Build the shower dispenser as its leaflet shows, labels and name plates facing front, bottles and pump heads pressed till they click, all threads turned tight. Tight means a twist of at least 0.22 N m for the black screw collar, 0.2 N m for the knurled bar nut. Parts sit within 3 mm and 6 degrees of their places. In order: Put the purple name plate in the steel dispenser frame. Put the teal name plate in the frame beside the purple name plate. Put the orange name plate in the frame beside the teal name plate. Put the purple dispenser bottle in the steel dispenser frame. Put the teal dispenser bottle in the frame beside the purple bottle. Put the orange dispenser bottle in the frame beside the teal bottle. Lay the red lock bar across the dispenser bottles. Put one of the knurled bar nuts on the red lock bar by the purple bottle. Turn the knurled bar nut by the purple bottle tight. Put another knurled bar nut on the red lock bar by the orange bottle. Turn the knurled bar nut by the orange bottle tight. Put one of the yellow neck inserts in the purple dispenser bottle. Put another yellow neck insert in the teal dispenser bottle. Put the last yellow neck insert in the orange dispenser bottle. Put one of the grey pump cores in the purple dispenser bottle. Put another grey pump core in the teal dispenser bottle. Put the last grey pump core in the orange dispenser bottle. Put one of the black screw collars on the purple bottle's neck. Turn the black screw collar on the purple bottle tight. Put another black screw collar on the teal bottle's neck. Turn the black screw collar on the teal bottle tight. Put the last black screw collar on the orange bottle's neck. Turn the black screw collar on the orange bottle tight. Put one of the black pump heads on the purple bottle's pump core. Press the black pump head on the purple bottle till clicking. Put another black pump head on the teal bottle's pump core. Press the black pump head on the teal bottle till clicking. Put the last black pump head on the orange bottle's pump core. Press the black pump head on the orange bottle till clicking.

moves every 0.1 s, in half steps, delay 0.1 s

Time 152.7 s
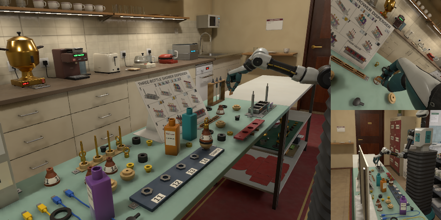C517 R595570577485599509423483562000t515539624i524553626m507554625r490541557l478541551e685550517

R608456517503498506500r500501499
R612468514503500508500
R614480514503500508500
R613490512503500508500
R611508510503500508500
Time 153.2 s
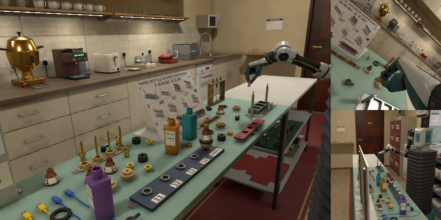C517 R625563582478597512424475561000t515539624i524553626m507554625r490542556l478541551e721548532

R603530508503500508500
R588556506503498508500
R570578505503498508500
R547594502503500508500
R528602499503500506500
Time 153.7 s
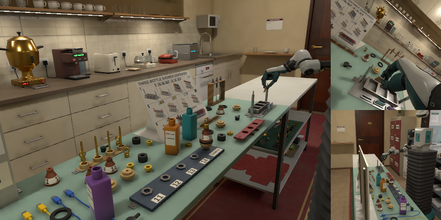C517 R643577584472595514426469560000t515539624i524553626m507554625r490542556l478541551e750532538

R514598498503500506500
R504586499503500506500
R500566500
R498550500
R498532500
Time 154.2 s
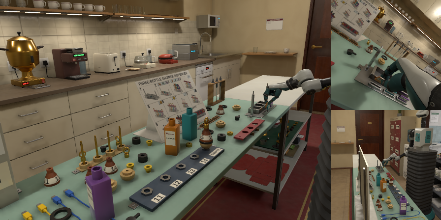C517 R645597584469594516427466559000t515539624i524553626m507554625r490542556l478541551e746541526

hold
R498502498
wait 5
R496498501
hold
hold
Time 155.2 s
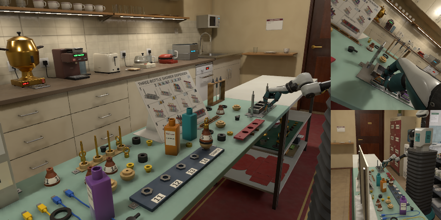C517 R645600584469594516427466559000t515539624i524553626m507554625r490542556l478541551e745542525

hold
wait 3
R493500497500502500500
R489502494502504502500
R491504495
R495504497
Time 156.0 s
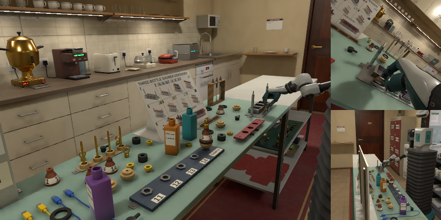C517 R643600583468593517428464560000t515539624i524553626m507554625r490542556l478541551e743543524

R498506500
R500506500
R500506498
R502502498
R504502497
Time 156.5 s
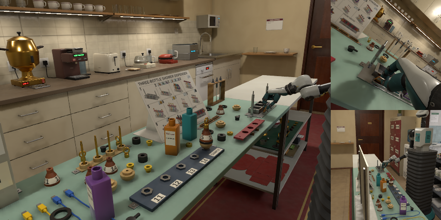C517 R644602583468593517428464560000t515539624i524553626m507554625r490542556l478541551e743544523

R504502501500500498500
R497500507492502491500
R491500510485502482500
R487498504484498476500
R486500500488498476500
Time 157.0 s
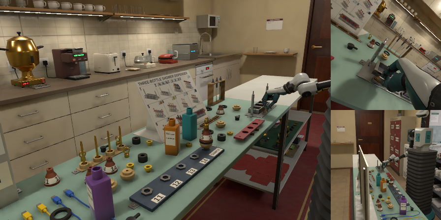C517 R644603585477597510426476563000t515539624i524553626m507554625r490542556l478541551e740544526

R486500500492500477500
R488500500494502477500
R490498500497500480500
hold
hold
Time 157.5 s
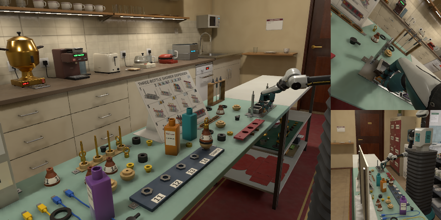C517 R642603585494600506423491563000t515539624i524553626m507554625r490542556l478541551e733547527

hold
R498500498
R496504499
R496506499
R498506498
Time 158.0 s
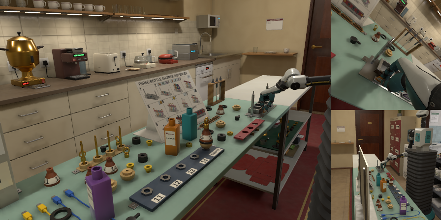C517 R641604585494600506423491563000t515539624i524553626m507554625r490542556l478541551e732547527

hold
hold
Rt502511496i499493497m499495497r500501500
Rt501504499i500498499m500498499
Rt500499500i500501500m500501500r500499500
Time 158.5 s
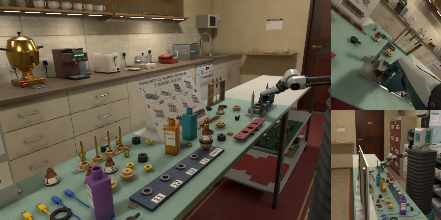C517 R641604585493600506423491563000t515538625i525553626m507554625r490543556l478541551e732547526

Rt500497500i499503500m500503500r500499500
Rt500495500i499505500m500505500
Rt500493500i499509500m500507500r500500503l500500503
R498498500t500496500i500506500m500505500r500499504l500499503
Rr500499507l501498506
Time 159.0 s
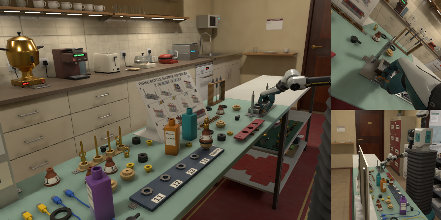C517 R642605585494600506423491563013t515532625i523561626m507559624r490541559l478541553e732547526

R498494500m500503501l500499503
R498478498m500504502r500500504l500500503
R496458499500502498500l500500502
R492432499498508498500t500501500m499500500r500500502
R486416498498512498500
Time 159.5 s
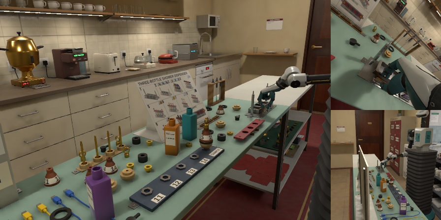C517 R641596585494600505425492566015t515532625i524562626m506562626r490540565l478539558e733546529

R469404497498516498500i500499500l500500501
R453402496497518496500m500499500
R434404494497522496500
R424416494497522496500
R412424494495522497500
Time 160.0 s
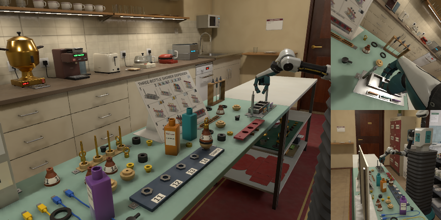C517 R629575584497600504436495577013t515533625i524561626m506561625r490540566l478539559e716550529

R406436493495522497500
R399452492496522499500
R399470488498520498500
R403486487498518498500
R413498488500516498500
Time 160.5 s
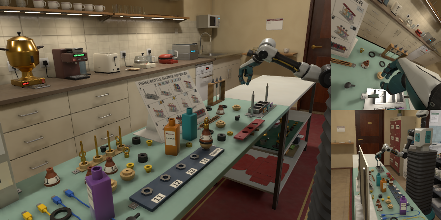C517 R603565582499600500452499588013t515533625i524561626m506561625r490540566l478539559e680548520

R429506489500512498500
R446506491500508500500
R471502495
R489500496
R502498498500500500500
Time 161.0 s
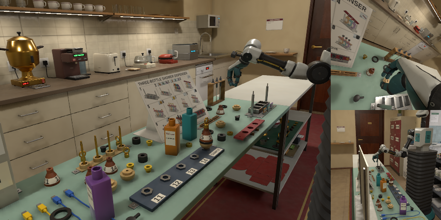C517 R593567580500600500456500590013t515533625i524561626m506561625r490540566l478539559e669544517

R502496498
hold
B500501500
B501504500
B502509500
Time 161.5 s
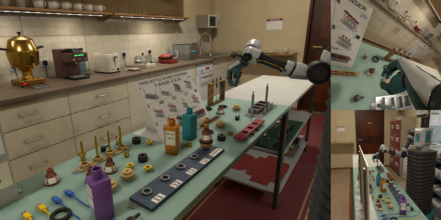C517 R593567580500600500456500590013t515533625i524561626m506561625r490540566l478539559e668544517

B503515500
B504520500
B505525500
B506530500
B507534500
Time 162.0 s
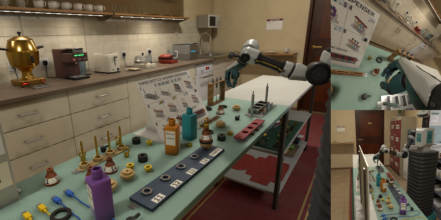C517 R587567571500600500456500590013t515533625i524561626m506561625r490540566l478539559e662544507

B509539500
B510544500
B510548500
B510552500
B511556500
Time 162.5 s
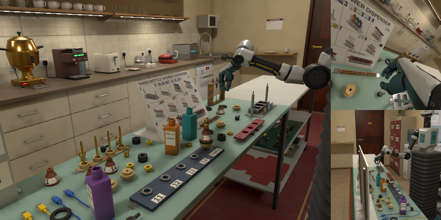C517 R572567549500600500456500590013t515533625i524561626m506561625r490540566l478539559e648544488

B512558500
B513561500
B514565500
B514568500
B515571501
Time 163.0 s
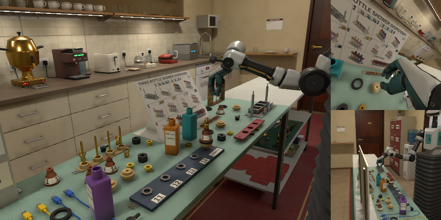C517 R554567524500600500456500590013t515533625i524561626m506561625r490540566l478539559e629544461

B515572501
B515574500
B515574500
B516576500
B516577500
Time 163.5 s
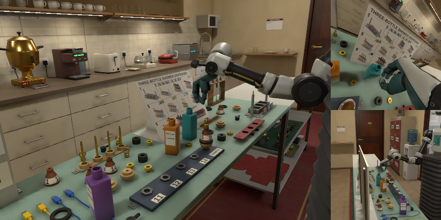C517 R532567492500600500456500590013t515533625i524561626m506561625r490540566l478539559e607544429

B516578500
B516578500
B516576500
B516574500
B516574500
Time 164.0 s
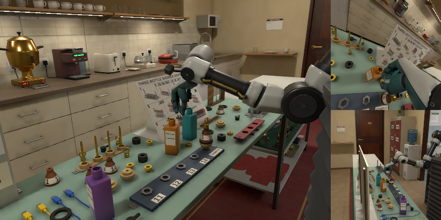C517 R508567458500600500456500590013t515533625i524561626m506561625r490540566l478539559e584544395

B515573500
B514571500
B514568501
B514566501
B513564500
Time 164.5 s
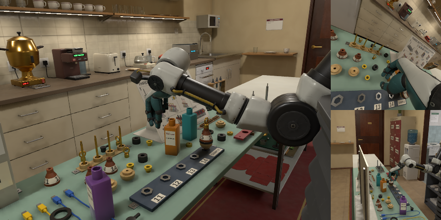C517 R487567427500600500456500590013t515533625i524561626m506561625r490540566l478539559e562544364

B512560500
B512557500
B512554500
B510550500
B509546500
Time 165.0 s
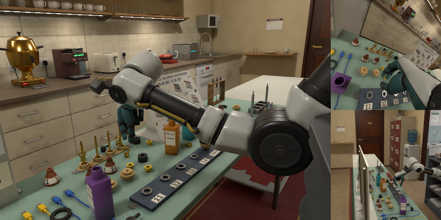C517 R469567401500600500456500590013t515533625i524561626m506561625r490540566l478539559e545544340

B509542500
B508536500
B506531500
B505527500
B505523500
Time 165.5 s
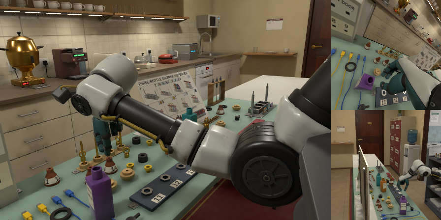C517 R459567387500600500456500590013t515533625i524561626m506561625r490540566l478539559e535544324

B504518500
B503512500
B501507500
hold
hold
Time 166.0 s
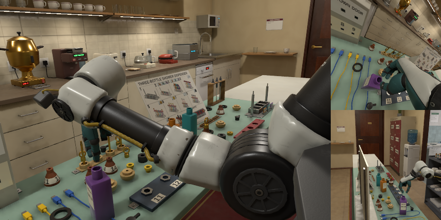C517 R456567382500600500456500590013t515533625i524561626m506561625r490540566l478539559e531544319

hold
hold
hold
R494500499t500497500i500503500m500503500
R492508503t500485500i500515500m500515500
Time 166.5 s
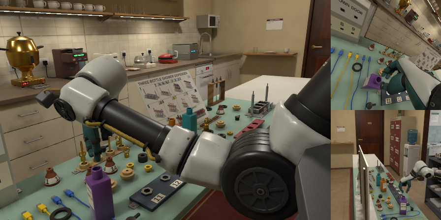C517 R456567382500600500456500590014t515532625i524561626m506562625r490540566l478539559e531544319

R495518505t500484500i500516500m500516500
R498524500500502500500
R502516498
hold
hold
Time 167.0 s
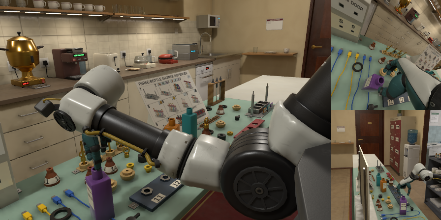C517 R455571383500600500457500590046t515516625i524577626m506578626r490540566l478539559e531544320

hold
hold
R500498498
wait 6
R505494495
hold
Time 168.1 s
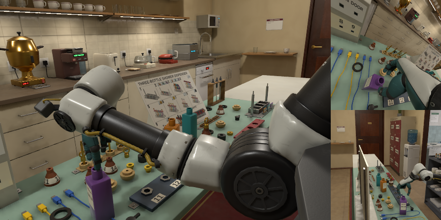C517 R455572383500600500457500590046t515516625i524577626m506578626r490540566l478539559e531544320

hold
hold
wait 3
R500508500
R498522502
R498532502
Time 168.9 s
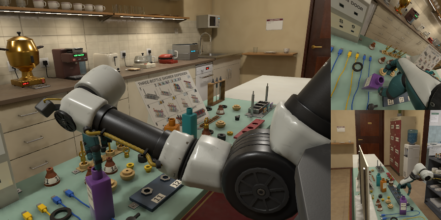C517 R455574383500600500457500590046t515516625i524577626m506578626r490540566l478539559e532544320

R500532500
R502526498
R502520498
hold
R501502496
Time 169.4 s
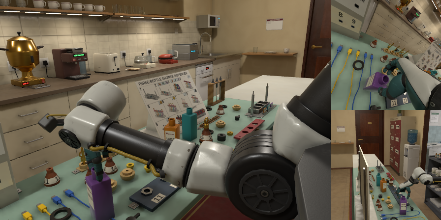C517 R455580384500600500457500590046t515516625i524577626m506578626r490540566l478539559e533545320

hold
hold
hold
Rt500507500i500494500m500495500
hold
Rt500506500i500494500m500495500
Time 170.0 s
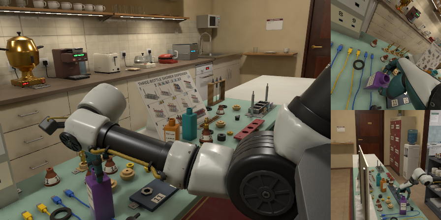C517 R455580384500600500457500590037t515521625i524573626m506574626r490540566l478539559e533545319

Rt500505500i500494500m500495500
Rt500504500i500494500m500495500
Rt500504500i500493500m500495500
Rt500505500i500493500m500495500
Rt500505500i500493500m500495500
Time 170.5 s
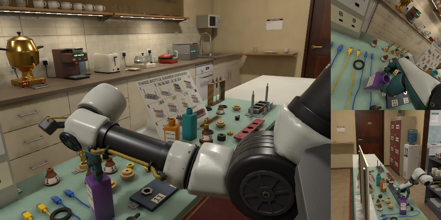C517 R455580384500600500457500590023t515527625i524564626m506566626r490540566l478539559e533545319

Rt500500499i500498500m500495500
Ri500499499m501494500
Rt501510498i499493498m500497499
Rt502524493i498488496m500493496r500500498l501500498
Rt503530490i498485495m499490494r500500497
